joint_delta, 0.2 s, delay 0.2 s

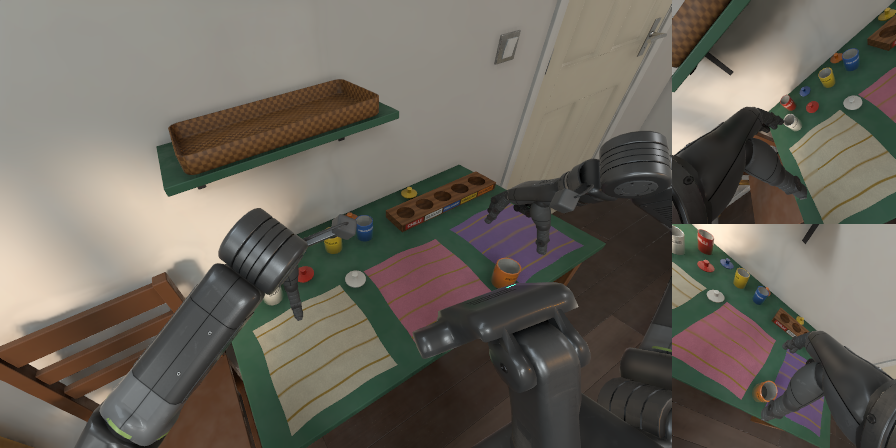R joints 156 65 -74 116 102 -104 49, 451 -270 970, 0 0 -100, 100 9 0, 96, tips 15 -10 124, 24 103 125, 6 105 125, -10 40 66, -21 39 60. L joints 156 45 -79 103 95 -102 59, 519 186 996, 0 0 -100, -100 0 0, 96, tips 15 12 123, 21 -106 124, 4 -106 125, -13 -107 122, -28 -104 102. Torso joints 41. Base. Camera 173 200 1416, 71 -24 -66, -40 -91 -10

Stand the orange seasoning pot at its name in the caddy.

R427614502520496574336494t500507501i500497500m500497500r500501500l501500500
